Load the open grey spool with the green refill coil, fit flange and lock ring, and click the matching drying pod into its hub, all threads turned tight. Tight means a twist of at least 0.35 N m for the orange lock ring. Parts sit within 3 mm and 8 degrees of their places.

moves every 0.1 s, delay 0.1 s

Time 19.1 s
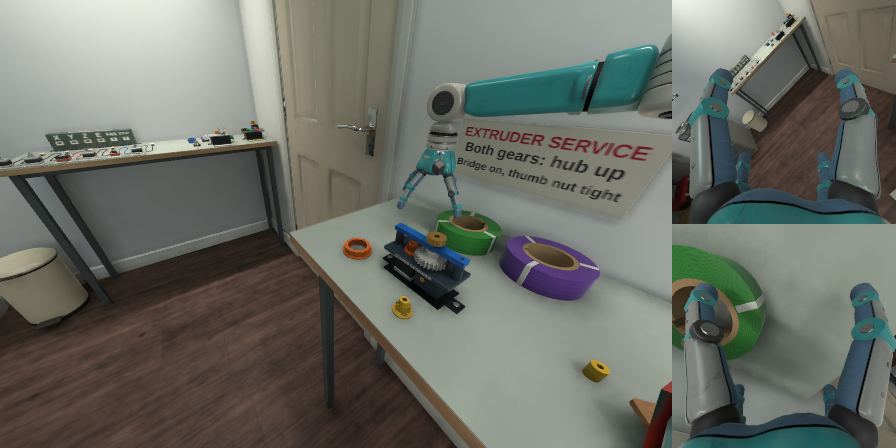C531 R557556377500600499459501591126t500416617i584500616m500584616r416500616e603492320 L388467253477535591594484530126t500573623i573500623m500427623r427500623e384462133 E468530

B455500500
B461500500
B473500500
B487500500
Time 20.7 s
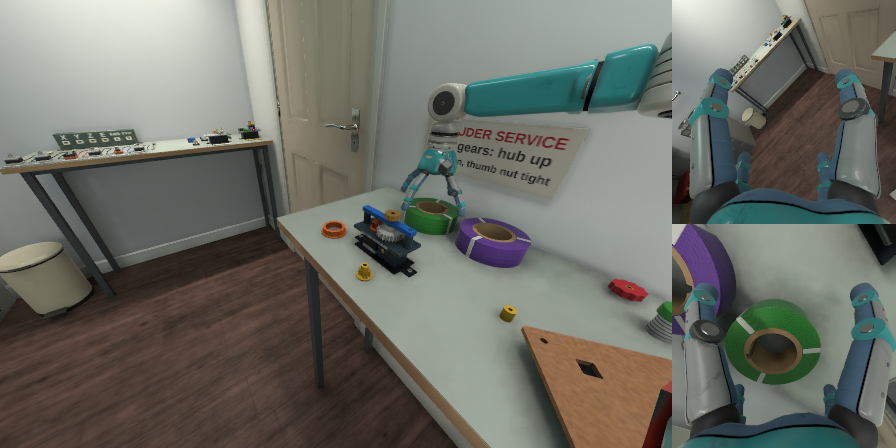C530 R558556378500600499444501583126t500416617i584500616m500584616r416500616e602492322 L388467253477534591594484530126t500573623i573500623m500427623r427500623e383462135 E468530

R508499507501469500500
R508500507501469500500
R507500506500472500500
R505499505500478500500
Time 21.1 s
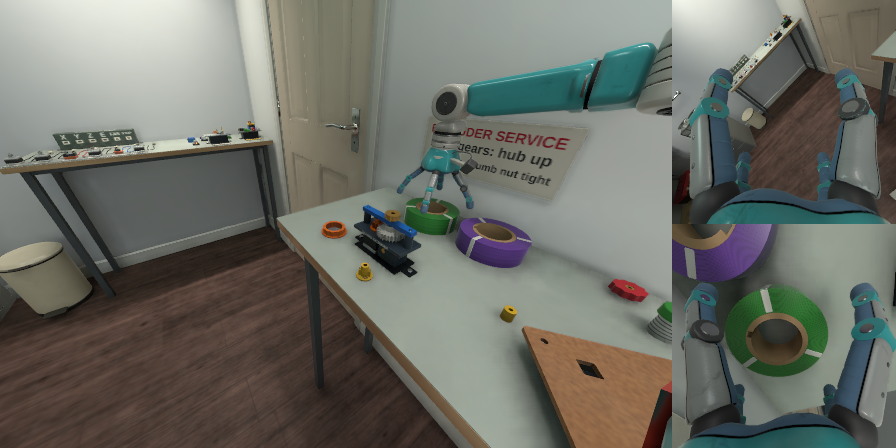C530 R561556382500600500413500549126t500416617i584500616m500584616r416500616e601491323 L388467253477534591594484530126t500573623i573500623m500427623r427500623e383462135 E468530

R504499503500485500500
R502499501500493500500
hold
hold
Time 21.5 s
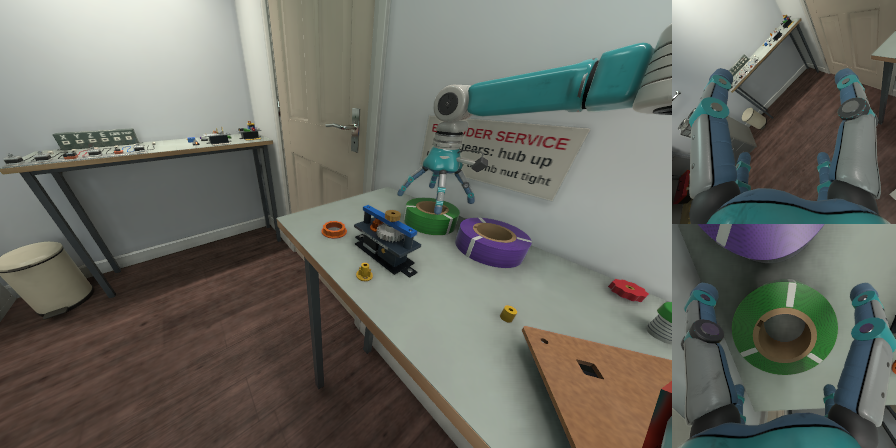C530 R563556383500600500404500527126t500416617i584500616m500584616r416500616e601491323 L388467253477534591594484530126t500573623i573500623m500427623r427500623e383462135 E468530

R500503499
R500508499
R500513499
R500514499
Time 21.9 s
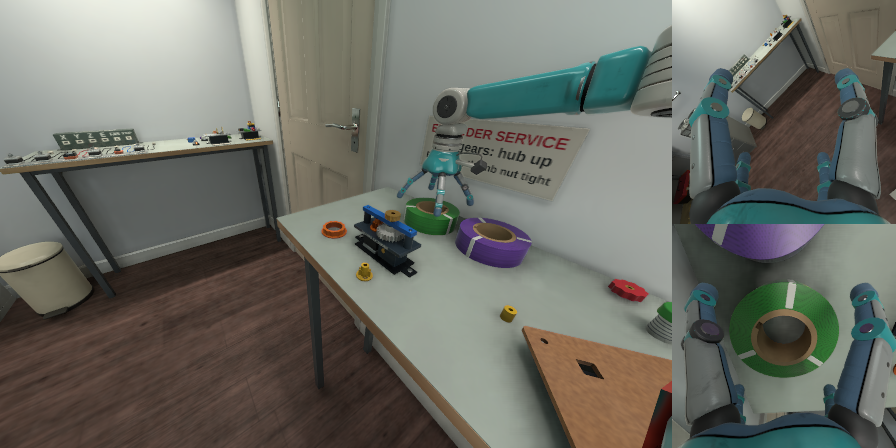C530 R562558383500600500404500527126t500416617i584500616m500584616r416500616e600492323 L388467253477534591594484530126t500573623i573500623m500427623r427500623e383462135 E468530

R500513499
R500510499
R501504499
R501500499
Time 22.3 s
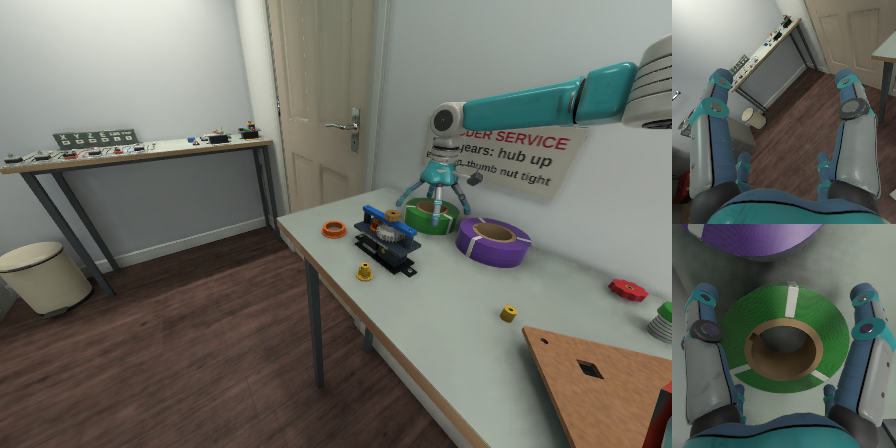C530 R562564383500600500404500527126t500416617i584500616m500584616r416500616e599495323 L388467253477534591594484530126t500573623i573500623m500427623r427500623e383462135 E468530

hold
Rt500508504i495500503m500495503r505500503
Rt500509505
Ri495500503m500495503r505500503
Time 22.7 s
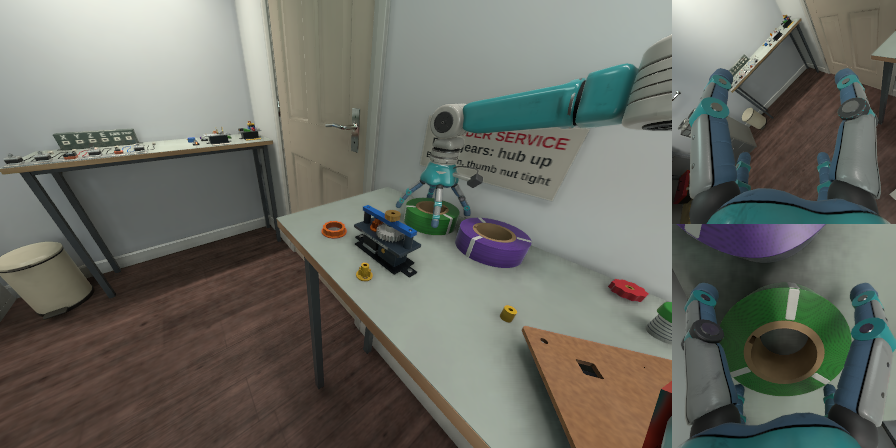C530 R562565383500600500404500527126t500417618i583500617m500583617r417500617e599495323 L388467253477534591594484530126t500573623i573500623m500427623r427500623e383462135 E468530

Ri495500503m500495503r505500503
Rt500502501i496500503m500496503r504500503
Ri496500503m500496503r504500503
Rt500502501i495500503m500495503r505500503
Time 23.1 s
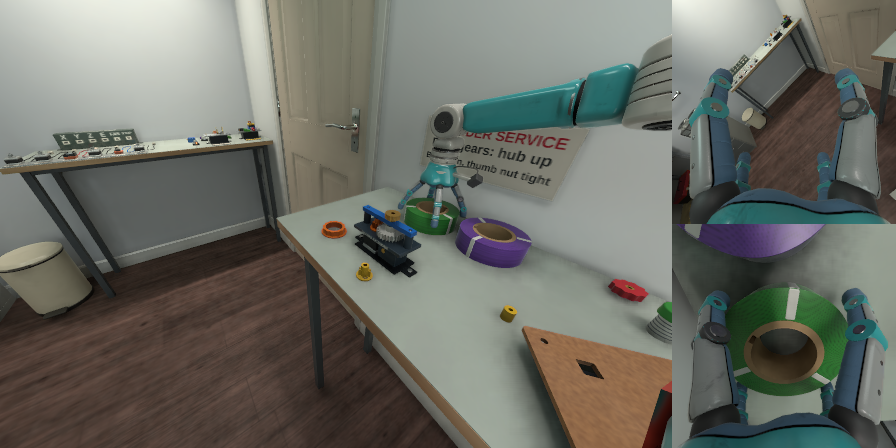C530 R562565383500600500404500527126t500425622i578500620m500578620r422500620e599495323 L388467253477534591594484530126t500573623i573500623m500427623r427500623e383462135 E468530

Ri493500502m500493502r507500502
Rt500502501i493500501m500492501r508500501
Rt500503500m500495500r505500500
Rt500505501i491500503m500491503r509500503
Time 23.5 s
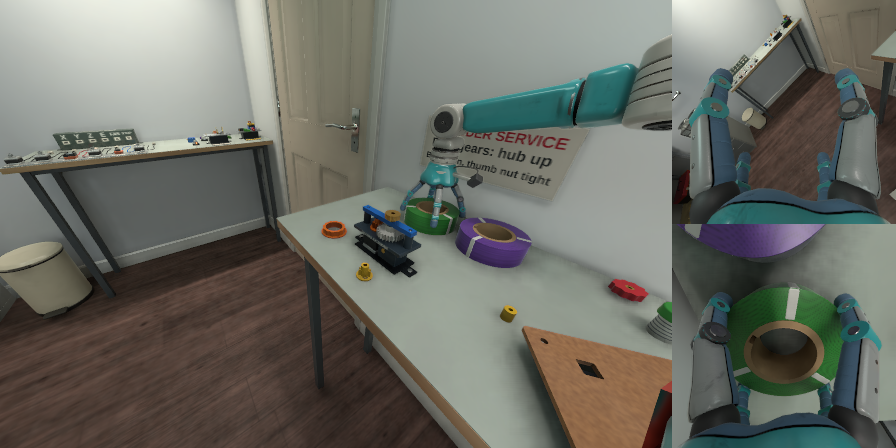C530 R562565383500600500404500527126t500427623i571500623m500570623r430500623e599495323 L388467253477534591594484530126t500573623i573500623m500427623r427500623e383462135 E468530

Rt500520505i468500506m500469506r531500506
Rt500535505i445500501m500446501r554500501
Rt500540503i439500496m500439496r561500496
hold
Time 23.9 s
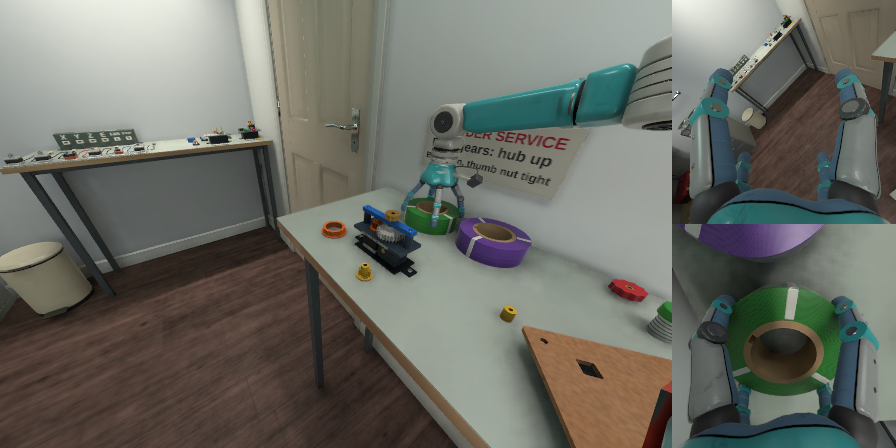C530 R562565383500600500404500527124t500430624i568500624m500568624r431500624e599495323 L388467253477534591594484530126t500573623i573500623m500427623r427500623e383462135 E468530

hold
R500491500
R500481499
R499468500
R499460499
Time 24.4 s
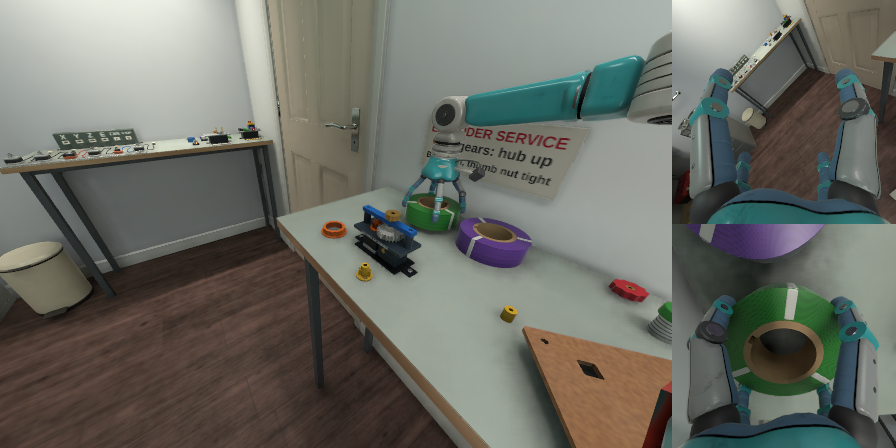C531 R562560383500600500404500527124t500431624i568500624m500568624r431500624e600493323 L388467253477534591594484530126t500573623i573500623m500427623r427500623e383462135 E468530

R495457496502501501500
R490458493505502502500e513480497
R481463487508504504500e516481494
R472468481512505506500e517484492
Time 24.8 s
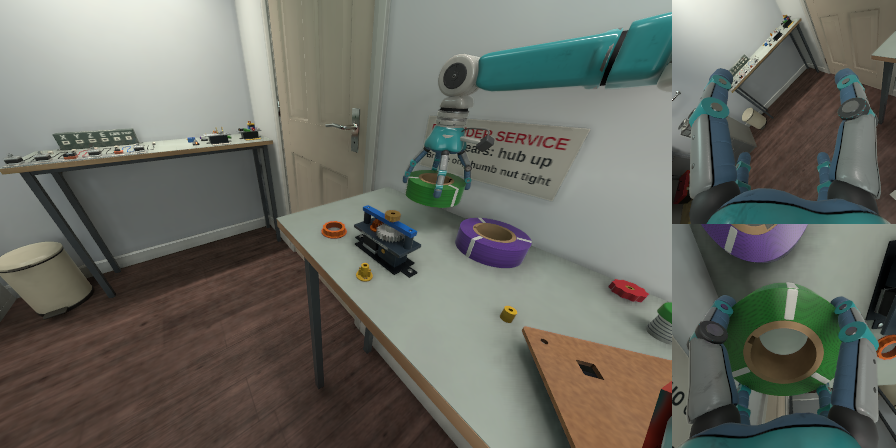C531 R559543381498600505404497529124t500431624i568500624m500568624r431500624e605486322 L388467253477534591594484530126t500573623i573500623m500427623r427500623e383462135 E468530

R467473477514506507500
R465474476515507507500
R463475475514508508500
R462475475512508508500
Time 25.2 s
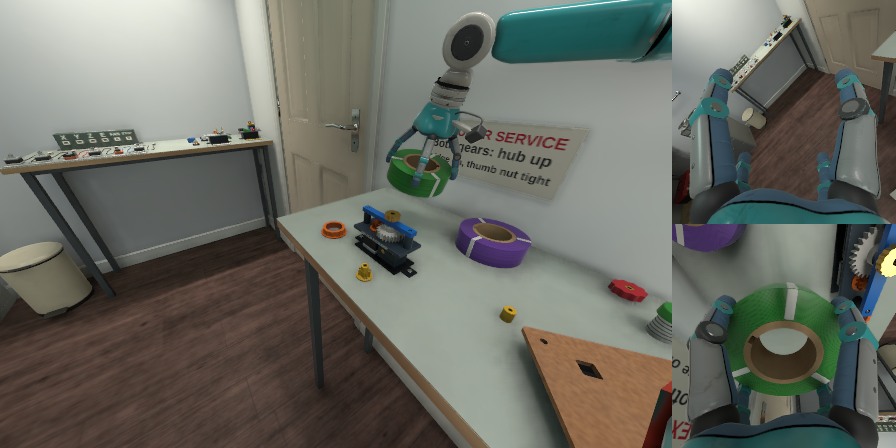C530 R544532372490596527409480536124t500431624i568500624m500568624r432500624e611480319 L388467253477534591594484530126t500573623i573500623m500427623r427500623e383462135 E468530

R462475475510507508500
R462474476508507508500
R462474476505507508500
R462474476503506508500
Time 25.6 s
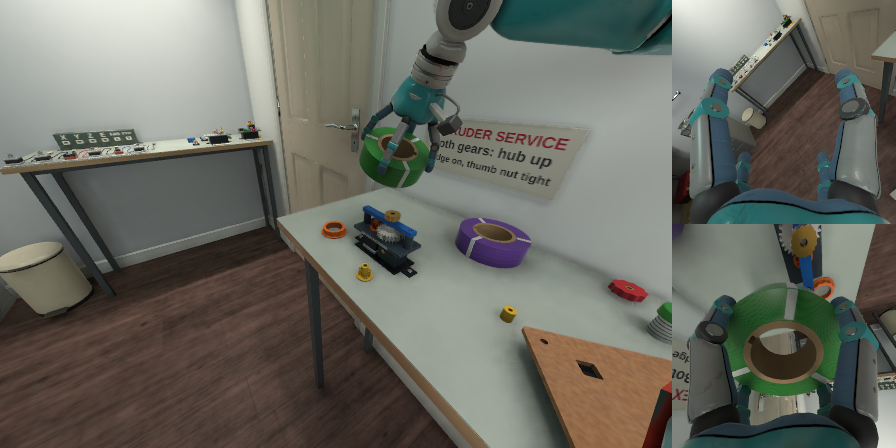C530 R529522363483590541416465541124t500431624i568500624m500568624r432500624e608481321 L388467253477534591594484530126t500573623i573500623m500427623r427500623e383462135 E468530

R462474475501506508500
R462474475499506509500
R462474476498505509500
R463474476497505508500i441499496m499441496r561499496
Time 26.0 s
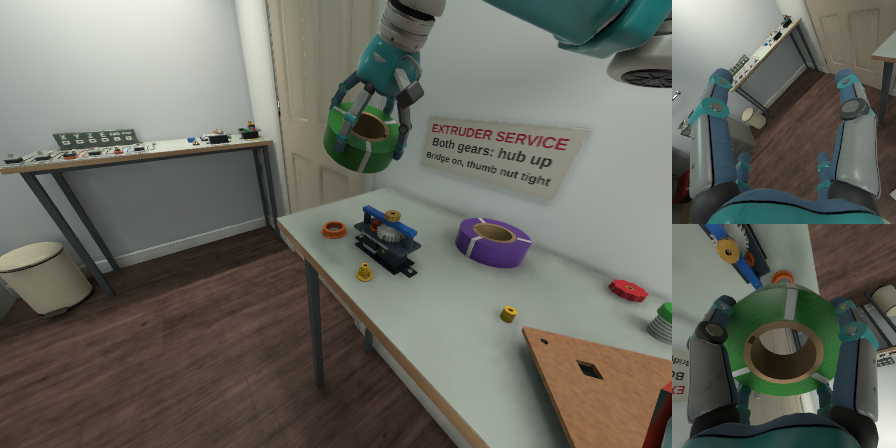C530 R510510351475586545426453549124t500431624i568500624m500568624r431500624e595484328 L388467253477534591594484530126t500573623i573500623m500427623r427500623e384462135 E468530

R465475477496505508500i441499496m499441496r561499496
R469478480496504507500i441499496m499441496r561499496
R478483485497502506500i441499496m499441496r561499496
R486488490498502504500i441499496m498441496r561499496
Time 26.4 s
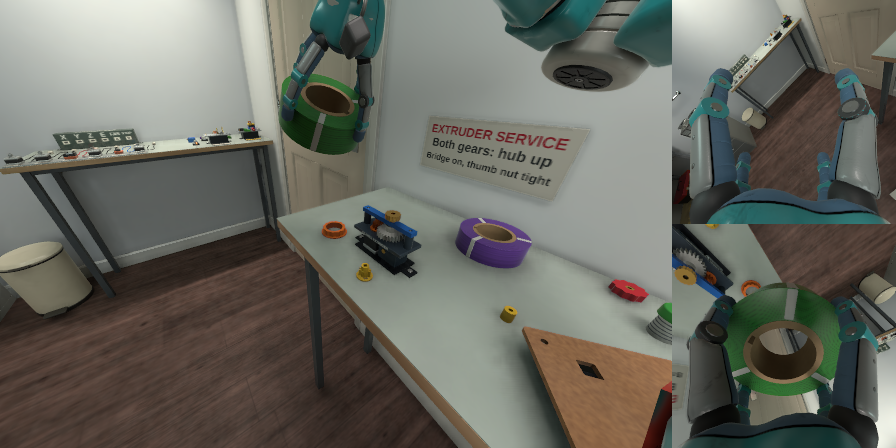C530 R495501342469585542435449557124t500431624i568500624m500568624r432500624e579484332 L388467253477534591594484530126t500573623i573500623m500427623r427500623e384462135 E468530

R494493495499501502500i441499496m498441496r561499496
Ri441499496m498441496r561499496
R500498499i441499496m498441496r561499496
Ri441499496m498441496r561499496
Ri442499496m498441496r561499496 B499500500
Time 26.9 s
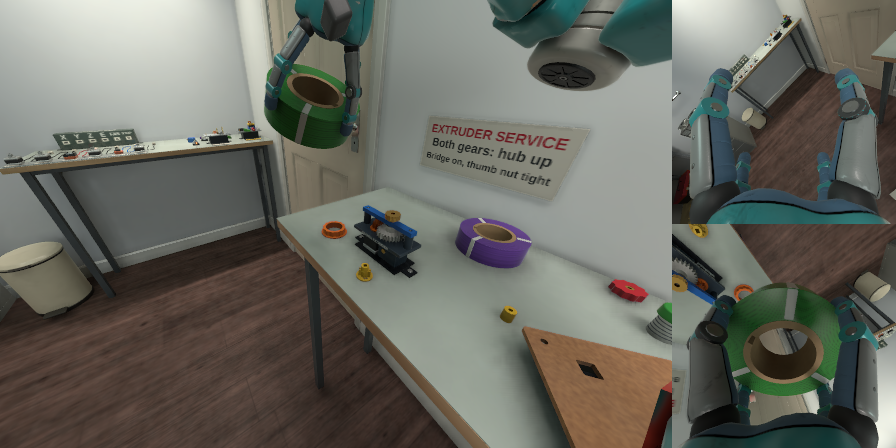C530 R493499340467585541438448558124t500431624i568500624m500568624r432500624e574483333 L388467253477534591594484530126t500573623i573500623m500427623r427500623e384462135 E468530

Ri442499496m498441496r561499496 B497500500
Ri442499496m498441496r561499496 B493500500
Ri442499496m498441496r561499496 B488500500
Ri442499496m498441496r561499496 B483500499
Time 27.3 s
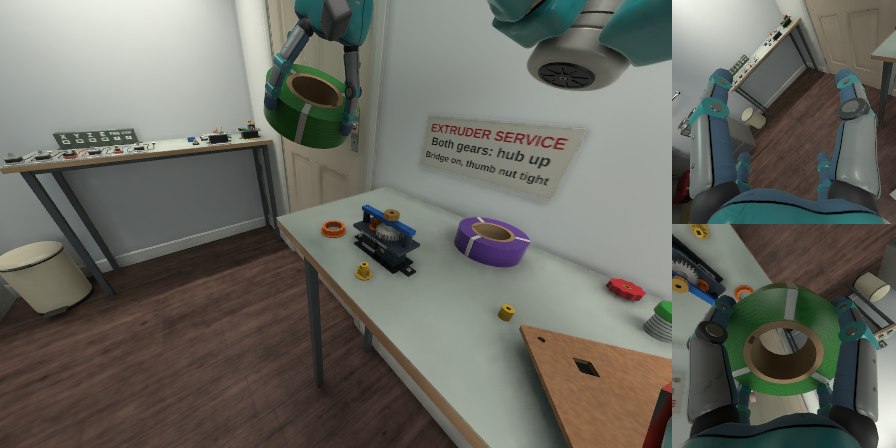C531 R493499340467585541437448558124t500431624i568500624m500568624r432500624e575483333 L388467253477535591594484530126t500573623i573500623m500427623r427500623e384462134 E468530

Ri442499496m498441496r561499496 B478500499
Ri442499496m498441496r561499495 B473500499
Ri442499496m498441496r561499495 B468500498
Ri442499496m498441496r561499495 B463500498
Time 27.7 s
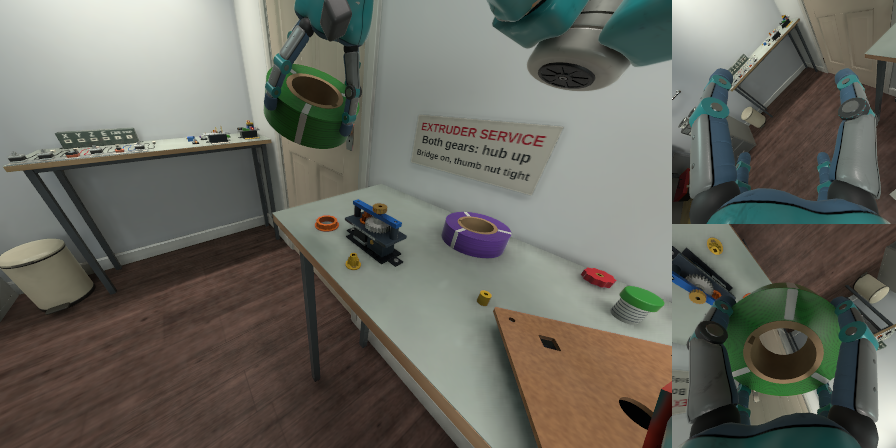C531 R493499340467585541437448558124t500431624i568500624m500568624r432500624e575483333 L388467253477534591594484530126t500573623i573500623m500427623r427500623e384462135 E468530

Ri442499496m498441496r561499495 B459500497
Ri442499496m498441496r561499495 B455500497
Ri442498496m497441496r561499495 B451500498
Ri442498496m497441496r561498495 B448500498
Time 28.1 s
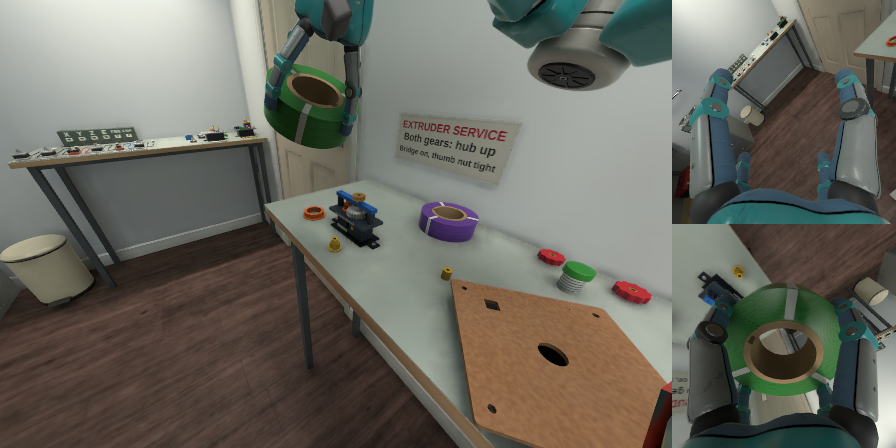C531 R493499340467585541437448558124t500431624i568500624m500568624r432500624e575483333 L388467253477534591594484530126t500573623i573500623m500427623r427500623e384462134 E468530

Ri442498496m497441496r561498495 B444500497
Ri442498496m497441496r561498495 B440500497
Ri442498496m497441496r561498495 B438500497
Ri442498496m497441496r561498495 B435500497
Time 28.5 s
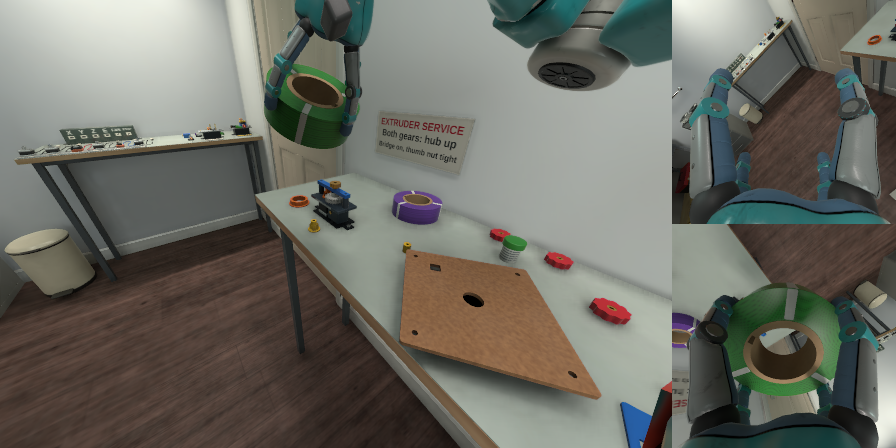C531 R493499340467585541437448558124t500431624i568500624m500568624r432500624e575483333 L388467253477534591594484530126t500573623i573500623m500427623r427500623e384462134 E468530

Ri442498496m497441496r561498495 B433500497
Ri442498496m497441496r561498495 B431500497
Ri442498496m497441496r561498495 B430500497
Rt499539503i442498496m497441496r561498495 B428500497
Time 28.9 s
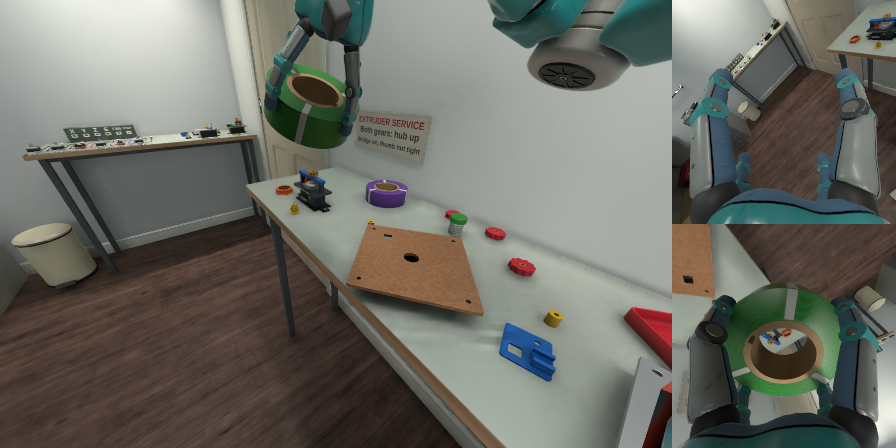C531 R493499340467585541437448558124t500431624i568500624m500568624r432500624e575483333 L388467253477534591594484530126t500573623i573500623m500427623r427500623e384462135 E468530

Rt499539503i442498496m497441496r561498495 B427500497
Rt499539503i442498496m497441496r561498495 B427500497
Rt499539503i442498496m497441496r561498495 B426500496
Rt499539503i442498496m497441496r561498495 B426500496
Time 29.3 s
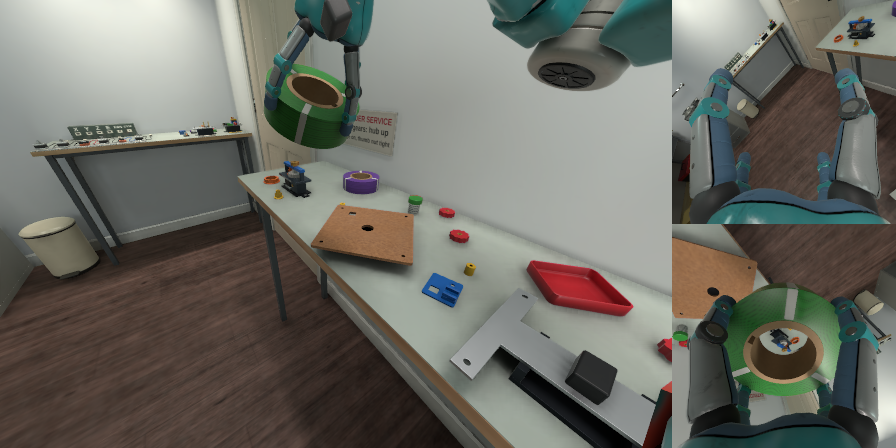C530 R493499340467585541437448558124t500431624i568500624m500568624r432500624e577483330 L388467253477534591594484530126t500573623i573500623m500427623r427500623e386462131 E468530

Rt499539503i442498496m497441496r561498495 B428500496
Rt499539503i442498496m497441496r561498495 B427500495
Rt499539503i442498496m496441496r561498495 B429500495
Rt499539503i442498496m496441496r561498495 B432500496
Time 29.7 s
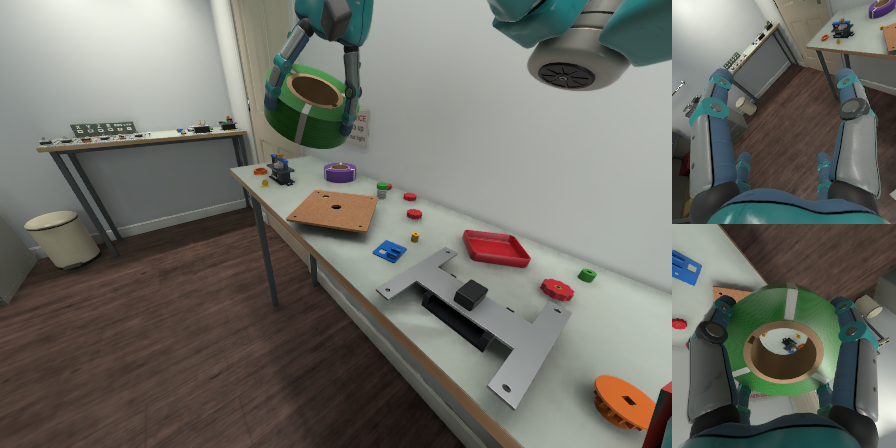C531 R493499340467585541437448558124t500431624i568500624m500568624r432500624e575483333 L388467253477534591594484530126t500573623i573500623m500427623r427500623e384462135 E468530

Rt499539503i442498496m496441496r561498495 B432500495
Rt499539503i442498496m496441496r561498495 B434501495
Rt499539503i442498496m496441496r561498495 B438501495
Rt499539503i442498496m496441496r561498495 B440500497
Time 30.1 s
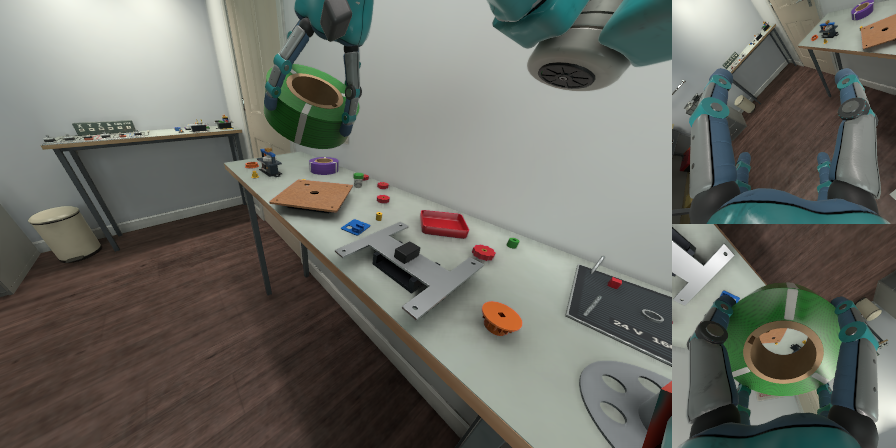C530 R493499340467585541437448558124t500431624i568500624m500568624r432500624e574483333 L388467253477534591594484530126t500573623i573500623m500427623r427500623e384462135 E468530

Rt499539503i442498496m496441496r562498495 B443500497
Rt499539503i442498496m496441496r562498495 B448500497
Rt499539503i442498496m496441496r562498495 B452500496
Rt499539503i442498496m496442496r562498495 B455500496
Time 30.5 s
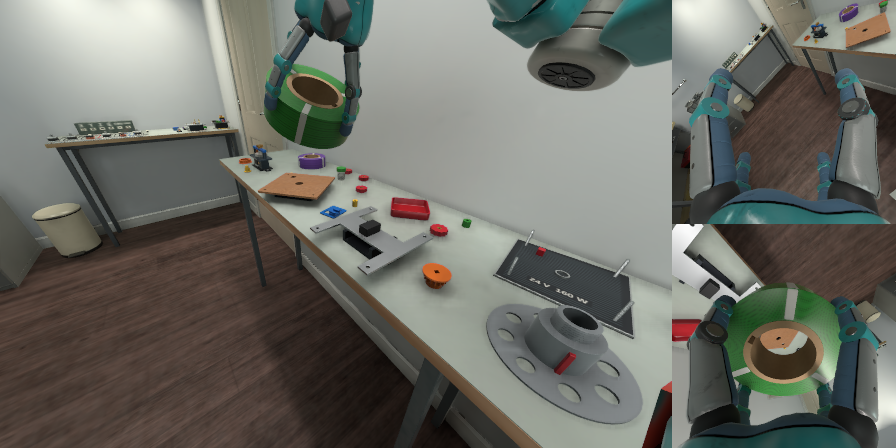C530 R493499340467585541438448558124t500431624i568500624m500568624r432500624e576483331 L388467253477534591594484530126t500573623i573500623m500427623r427500623e385462133 E468530

Rt499539503i443498496m496442496r562498495 B458500496
Rt499539503i443498497m496442496r562498495 B463500496
Rt499539503i443498497m496442496r562498495 B468500496
Rt499539503i443498497m496442496r562498495 B473500496
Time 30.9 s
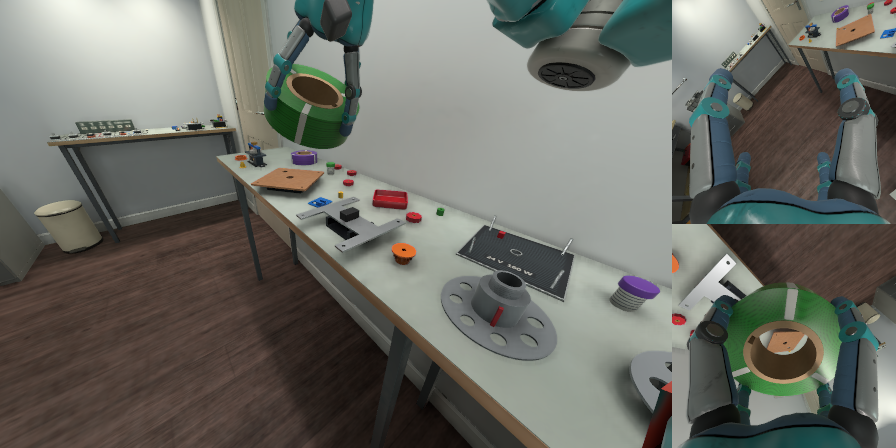C530 R493499340467585541438448558124t500431624i568500624m500568624r432500624e574483334 L388467253477534591594484530126t500573623i573500623m500427623r427500623e383462135 E468530

Rt499539503i443498497m496442496r562498495 B478500496
Rt499539503i443498497m496442496r562498495 B483500497
Rt499539503i443498497m496442496r562498495 B488500498
Rt499539503i443498497m496442496r562498495 B492500498
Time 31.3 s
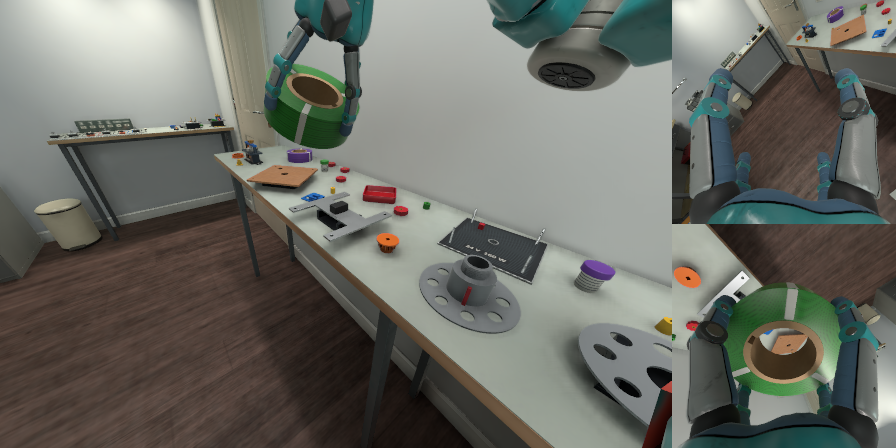C530 R493499340467585541437448558124t500431624i568500624m500568624r432500624e574483333 L388467253477534591594484530126t500573623i573500623m500427623r427500623e383462135 E468530

Rt499539503i443498497m496442496r562498495
Rt499539503i443497497m496442496r562498495
Rt499539503i443497497m496442496r562498495
Rt499539503i443497497m496442496r562498495
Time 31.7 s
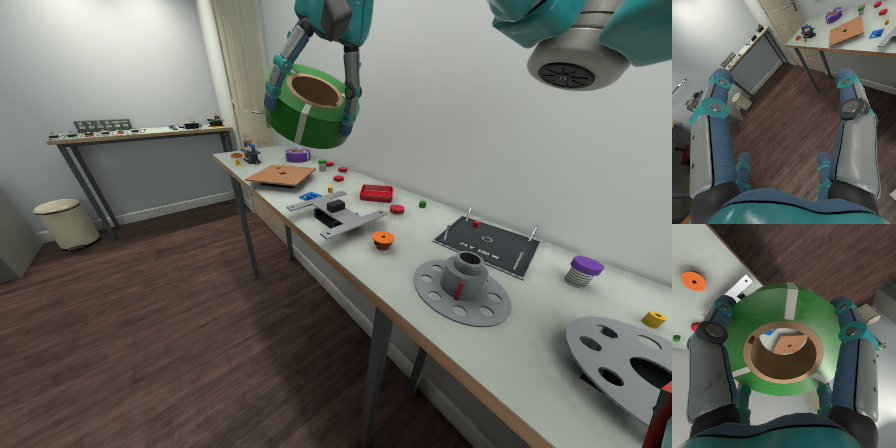C531 R493499340467585541437448558124t500431624i568500624m500568624r432500624e574483333 L388467253477534591594484530126t500573623i573500623m500427623r427500623e384462135 E468530

Rt499539503i443497497m496442496r562498495
Rt499539503i443497497m496442496r562497495
Rt499539503i443497497m496442496r562497495
Rt499539503i443497497m496442496r562497495
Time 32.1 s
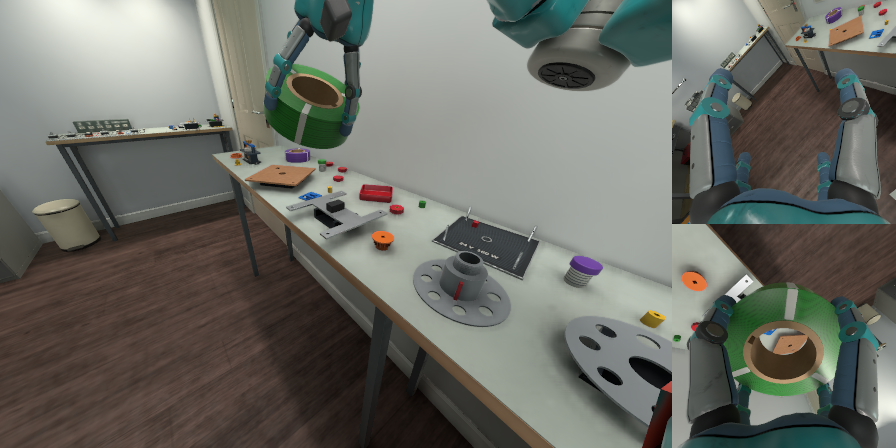C530 R493499340467585541437448558124t500431624i568500624m500568624r432500624e574483333 L388467253477534591594484530126t500573623i573500623m500427623r427500623e383462135 E468530

Rt499539503i443497497m496442496r562497495
Rt499539503i443497497m496442496r562497495
Rt499539503i444497497m496442496r562497495 B500500499
Rt499539503i444497497m496442496r562497495 B501500495
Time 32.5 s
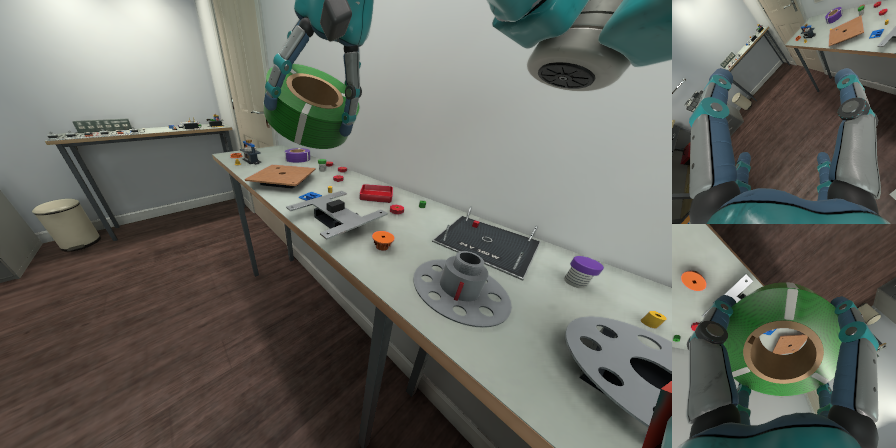C530 R493499340467585541437448558124t500431624i568500624m500568624r432500624e574483333 L388467253477534591594484530126t500573623i573500623m500427623r427500623e384462135 E468530

Rt499539503i444497497m495442496r562497495 B501500487
Rt499539503i444497497m495442496r562497495 B502500477
R502497498t499539503i444497497m495442496r562497495 L502498498 B503499469
R502498499t499539503i444497497m495442496r562497495 B504498463
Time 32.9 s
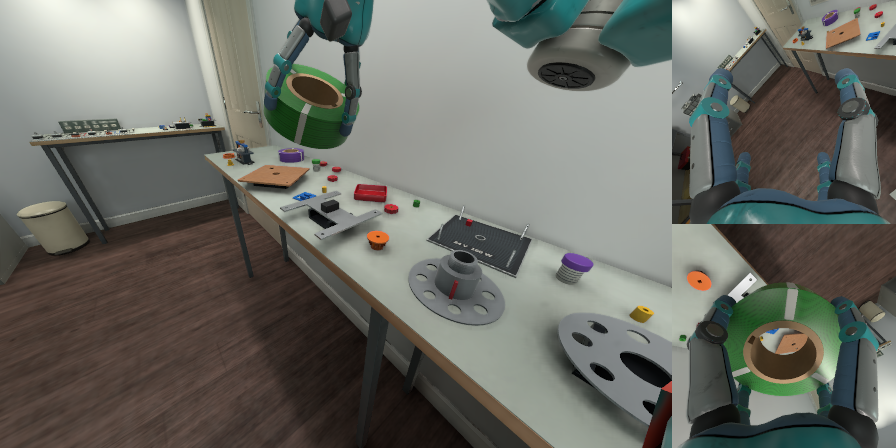C531 R493499340467585541437448558124t500431624i568500624m500568624r432500624e576483332 L388467253477534591594484530126t500573623i573500623m500427623r427500623e383462136 E468530

Rt499539503i444497497m495442496r562497495 B505497455
Rt499539503i444497497m495442496r562497495 B505496448
Rt499539503i444497497m495442496r562497495 L500499501 B506495443
R501497499t499539503i444497497m495442496r562497495 B507493440
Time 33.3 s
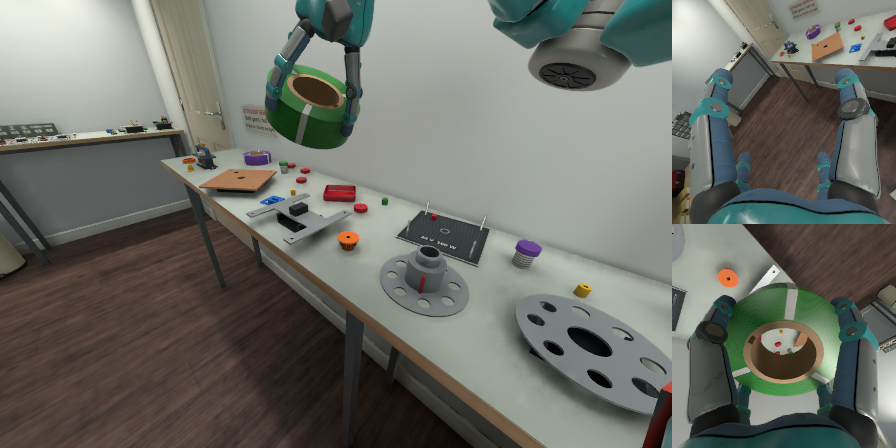C530 R493499340467585541437448558124t500431624i568500624m500568624r432500624e575483333 L389467253477534591594484530126t500573623i573500623m500427623r427500623e383462135 E468530

Rt499539503i444497497m495442496r562497495 B507492437
Rt499539503i444497497m495442496r562497495 B508490432
R501498499t499539503i444497497m495443496r562497495 B509488430
Rt499539502i444497497m495443496r562497494 B510486430
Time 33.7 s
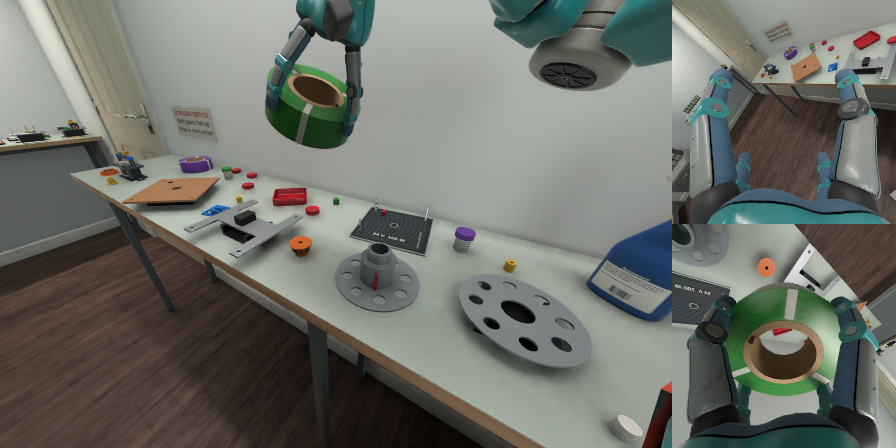C530 R493499340467585541437448558124t500431624i568500624m500568624r432500624e575483333 L389467253477534591594484530126t500573623i573500623m500427623r427500623e383461135 E468530

Rt499539502i444497497m495443496r562497494 L501499500 B510484429
Rt499539502i444497497m495443496r562497494 B511482429
Rt499539503i444497498m495443497r562497495 B512480431
Rt499539503i444497498m495443497r562497495 B512478438
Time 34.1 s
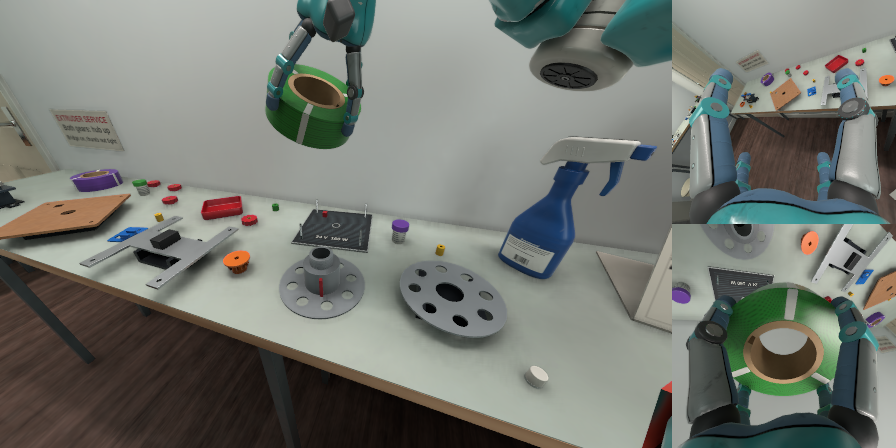C530 R493499340467585541437448558124t500431623i568500624m500568624r432500624e575483333 L389467253477534591594484530126t500573623i573500623m500427623r427500623e383461136 E468530

Rt499539503i444497498m495443497r562497495 B510476442
Rt499539503i445497498m495443497r562497495 B509474446
Rt499539503i445497498m495443497r562497495 B509472451
R500498500t499539503i445497498m495443497r562497495 B509470455
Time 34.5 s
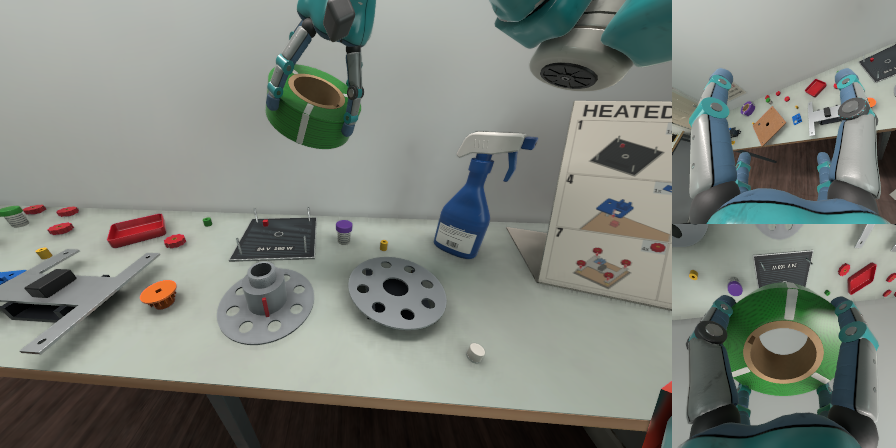C530 R493499340467585541437448558124t500430623i568500624m500568624r432500624e575483333 L389467253477534591594484530126t500573623i573500623m500427623r427500623e383461136 E468530

Rt499539503i445497498m495443497r562497495 B507468460
Rt499539503i445497498m495443497r562497495 B506467465
Rt499540503i445497498m495443497r562497495 B505465474
Rt499540503i445497498m495443497r562497495 B504463482
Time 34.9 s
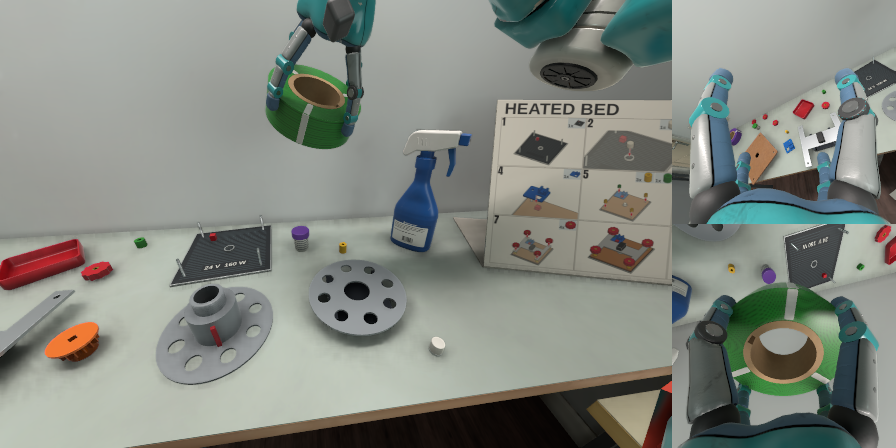C530 R493499340467585541437448558124t500430623i568500624m500568624r432500624e575483333 L389467253477534591594484530126t500573623i573500623m500427623r427500623e383461135 E468530

Rt499540503i445497498m495443497r562497495 L500499499 B502462490
Rt499540503i445497498m495443497r562497495 B501461496
R500497497t499540503i445497498m495443497r562497495 B499461498
R501496497t499540503i445497498m495443497r562497495 B498460503
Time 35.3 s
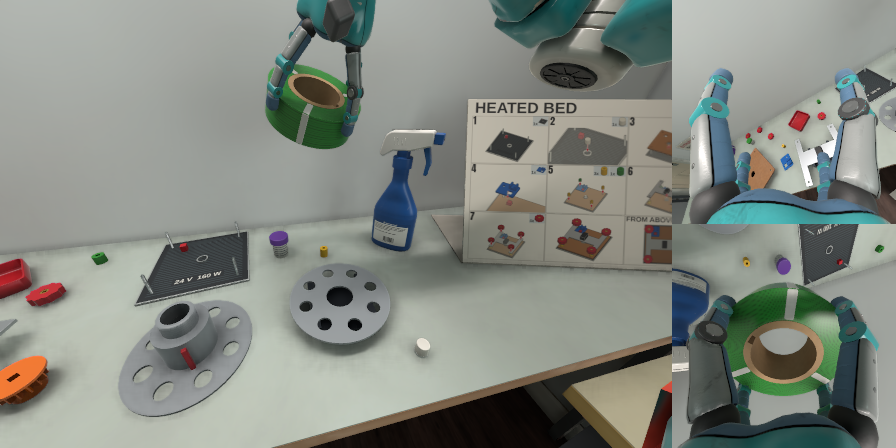C531 R493499340467585541437448558124t500431623i568500624m500568624r432500624e576483332 L389467253477535591594484530126t500573623i573500623m500427623r427500623e383462136 E468530

Rt499540503i445497498m495443497r562497495
Rt499540503i445497498m495443497r562497495
Rt499540503i445497498m495443497r562497495
Rt499540503i445497498m495443497r562497495
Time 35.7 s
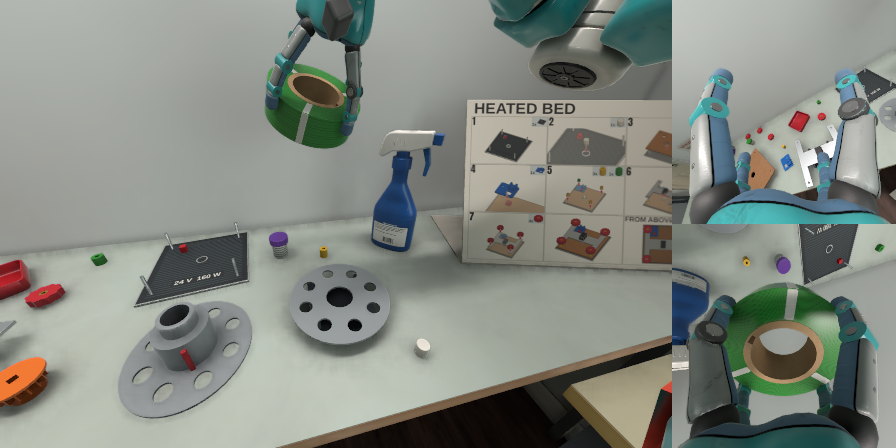C531 R493499340467585541437448558124t500431623i568500624m500568624r432500624e575483333 L389467253477534591594484530126t500573623i573500623m500427623r427500623e384462135 E468530

Rt499540503i445497498m495443497r562497495
Rt499540503i445497498m495443497r562497495
Rt499540503i445497498m495443497r562497495
Rt499540503i445497498m495444497r562497495
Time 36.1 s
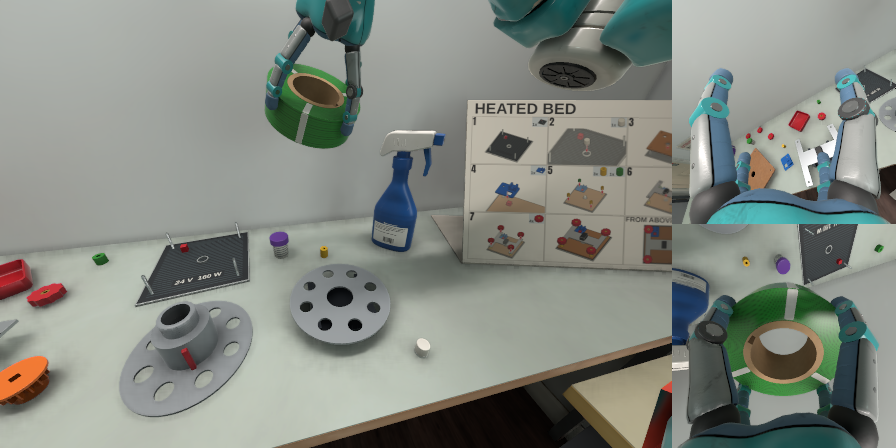C530 R493499340467585541437448558124t500431623i568500624m500568624r432500624e575483333 L389467253477534591594484530126t500573623i573500623m500427623r427500623e383462135 E468530

Rt499540503i446496498m495444497r562497495
Rt499540503i446496498m495444497r562497495 B500500500
R497501495499501500500t499540503i446496498m495444497r562497495e497496501
R490507492497502499500t499540503i446496498m495444497r562497495e492493502
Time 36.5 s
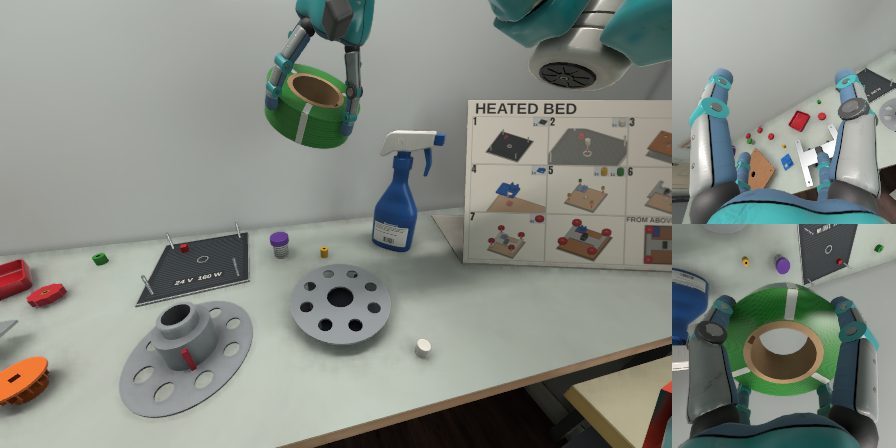C530 R493499340467585541437448558124t500431623i568500624m500568624r432500624e574483333 L389467253477534591594484530126t500573623i573500623m500427623r427500623e383462135 E468530

R488513484495504497500t499540503i446496498m494444497r562497495e482498502 L501499502
R485518475494506496500t499540503i446496498m494444497r562497495e473497502
R476524470492507496500t499540503i446496498m494444497r562497495e465499501
R468528469490508496500t499540503i446496498m494444497r562497495e458498499 L499499498
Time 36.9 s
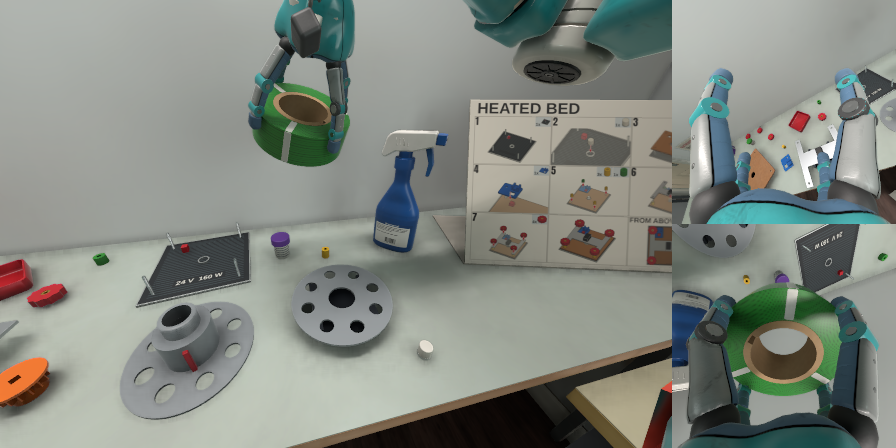C531 R488506334473589536439455565124t500431623i568500624m500568624r432500624e567482334 L389467254477534591594484530126t500573623i573500623m500427623r427500623e383461136 E468530

R467530469490508495500t499540503i446496498m494444497r562497495e456503496 L498499499
R469530468490508495500t499540503i446496498m494444497r562496495e457512492
R471529466490508495500t499540503i446496498m494444497r563496495
R471529466490507495500t499540503i446496498m494444497r563496495 L502498497
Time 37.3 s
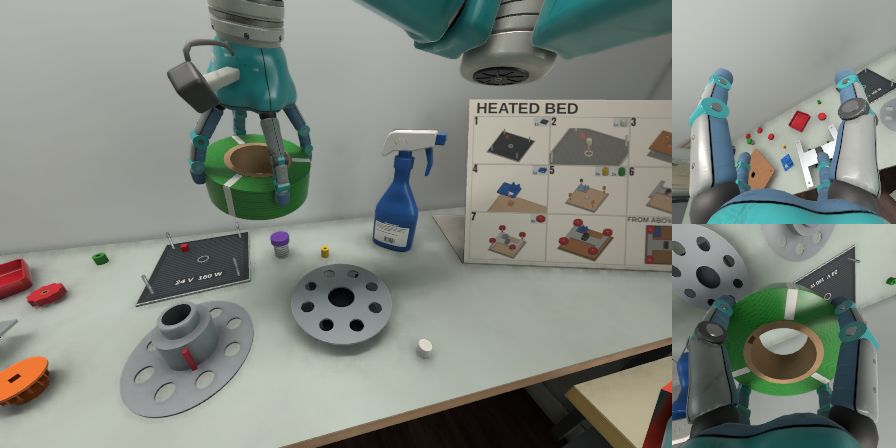C531 R474520320484595525445470578124t500431623i568500624m500568624r432500624e549484332 L389467253477534591594484530126t500573623i573500623m500427623r427500623e384461135 E468530

R469530467490507495500t499540503i446496498m494444497r563496495 L501499497e502498498
R469530468490508495500t499540503i446496498m494444497r563496495
R472528469490508495500t499540503i446496498m494444497r563496495
R475524472491507496500t499540503i446496498m494444497r563496495
